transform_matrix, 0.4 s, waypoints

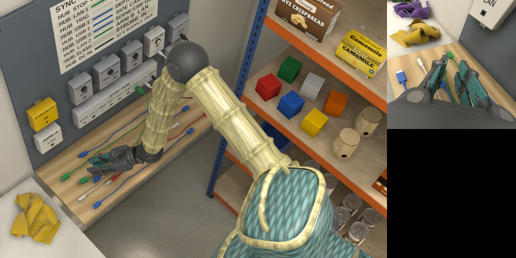R 775 -110 79, 63 57 -53, 67 -75 0, 26. Base. Camera 41 466 1696, 30 -48 -82, -76 -65 11
matrix: 0.395 0.667 0.631 0.775 0.350 -0.745 0.568 -0.110 0.849 -0.003 -0.528 0.079; gripper: 0.026
base: 0.000 0.000 0.000

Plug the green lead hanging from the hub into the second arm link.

matrix: 0.385 0.705 0.595 0.783 0.382 -0.709 0.592 -0.086 0.840 -0.001 -0.543 0.065
